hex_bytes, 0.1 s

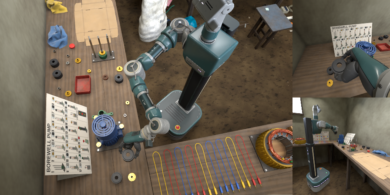R -58 974 168, -17 80 -57, -96 0 30, 35, tips 15 13 125, 15 81 125, 6 45 62, -10 43 56, -22 41 51. Base. Camera 2036, 2 90 43, 100 -3 0

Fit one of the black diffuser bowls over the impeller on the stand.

85A7F86E98407FF7AACBE800800800800800800800800800800800800800800800800800800
